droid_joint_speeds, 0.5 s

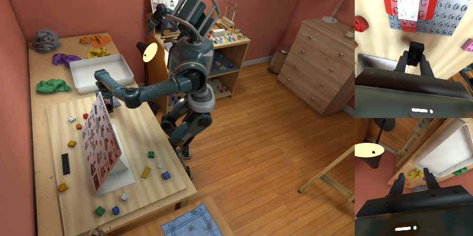R joints 118 106 -84 138 -91 98 -135, 309 -413 288, 47 -12 -88, 25 97 0, 50. L joints 80 24 -90 76 -100 97 -12, 513 154 73, -11 20 -97, -90 -43 1, 31. Torso joints 381. Base. Camera 200 1192 1037, -8 -70 -71, -100 3 7

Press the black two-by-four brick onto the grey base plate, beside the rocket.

[0.00, 0.00, 0.00, 0.00, 0.00, 0.00, 0.00, 0.55, -0.02, -0.40, 0.04, -0.14, 0.06, 0.06, 0.44, 0.99, 0.000, 0.000, 0.000, 0.000]
